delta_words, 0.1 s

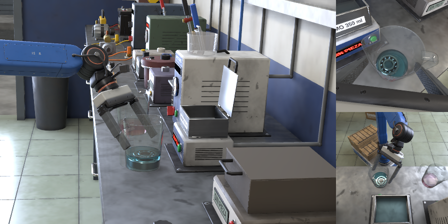R -64 519 1573, 57 75 -35, -53 0 -85, 128. Camera 603, 1 27 96, 100 -4 0

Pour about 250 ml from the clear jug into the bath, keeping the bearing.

R left 27 up 35 away 17 tipaway 0
